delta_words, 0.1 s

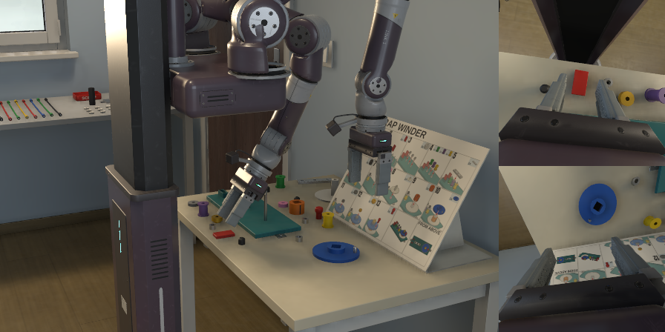R 261 458 1425, 0 100 0, -42 0 91, 94. L -55 592 1571, -53 82 -22, -38 0 92, 50. Base. Camera 629, 0 28 96, 100 0 0

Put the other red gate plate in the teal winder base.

R right 0 L down 18 near 1 tipnear 1 tipleft 3 B500500500
